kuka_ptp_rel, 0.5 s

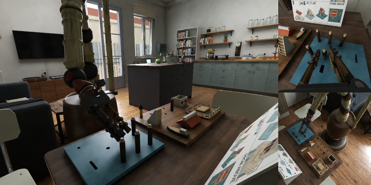R joints 23 10 29 119 112 38 27, 603 -66 811, 70 33 -63, 43 -90 0, 34. Torso joints 52. Camera 1006 -272 1062, -79 56 -25, 58 81 -3

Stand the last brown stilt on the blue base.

PTP_REL {A1 2.05, A2 -2.85, A3 -1.66, A4 3.03, A5 -3.93, A6 0.27, A7 2.64}
